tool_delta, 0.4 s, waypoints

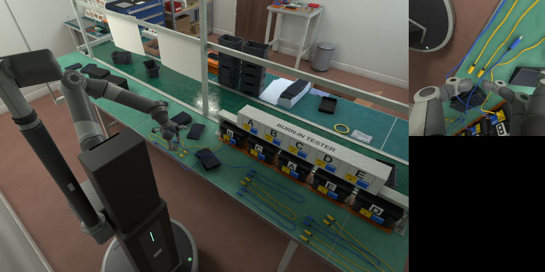R -186 1034 1055, 26 96 6, 17 -11 98, 16, tips 0 -21 158, 30 125 157, 0 19 160, -30 124 157. Base. Camera 1868, -2 68 74, 100 3 0

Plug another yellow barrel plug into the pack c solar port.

R504498515500500499501t500501500i500499500m500500500r500500501 B500500500
